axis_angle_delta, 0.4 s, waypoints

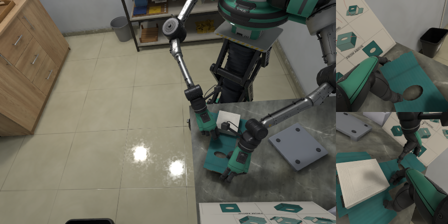R 467 132 18, -14 10 -99, 51 86 1, 52, tips 15 13 124, 23 80 125, 7 79 124, -10 40 66, -21 39 59. L 581 276 24, 9 -21 -97, -94 -34 -1, 84, tips 14 3 124, 24 -97 125, 7 -96 125, -10 -40 66, -21 -39 59. Base. Camera 854 318 834, -35 -43 -83, -65 75 -12

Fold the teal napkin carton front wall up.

right position: -0.1 -0.1 -0.8; rotation: 0.01 0.89 0.46 0.3; gripper: 5.2; thumb: -0.2 0.5 0.0; index: 0.1 0.0 0.0; middle: 0.0 1.0 0.3; ring: 0.0 0.0 0.0; little: 0.0 0.0 0.0
left position: -0.1 -0.5 -0.7; rotation: 0.31 -0.93 0.18 5.7; gripper: 8.1; thumb: 0.2 -0.1 0.1; index: 0.0 0.3 0.0; middle: 0.0 0.0 0.0; ring: 0.0 0.0 0.0; little: 0.0 0.0 0.0
base: 0.0 0.0 0.0
